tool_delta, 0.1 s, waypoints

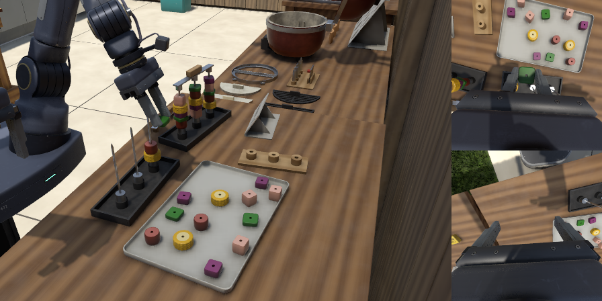R -375 375 540, 0 100 0, 48 0 88, 110. L -147 435 825, 40 91 -14, -32 0 -95, 33. Base. Camera 627, 0 54 84, 100 0 0

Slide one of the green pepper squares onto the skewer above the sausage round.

R500500500500500500500 L460461462501499500498 B500500499
